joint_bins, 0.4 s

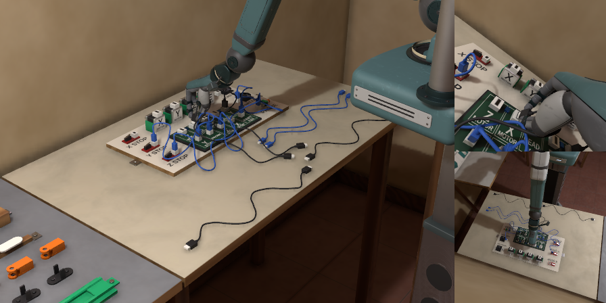R joints -15 68 89 -21 9, 671 179 55, 8 12 -99, 99 12 10, 4, tips 14 34 124, 15 61 126, 7 45 63. Torso joints 836. Base. Camera -655 1175 867, 67 -56 -49, -64 -76 -1

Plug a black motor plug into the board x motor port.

127 129 121 145 145 0 128 128 128 128 128 128 128 128 128 128 128 128 128
